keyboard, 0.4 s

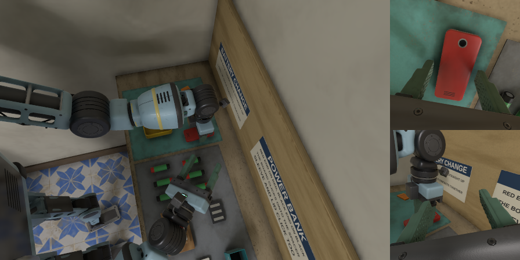R 69 629 194, 45 0 89, 83 -37 -42, 70. L 66 773 361, 0 100 0, 29 0 -96, 62. Base. Camera 797, 6 90 43, 100 -7 0

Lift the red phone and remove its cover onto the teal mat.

L> f1
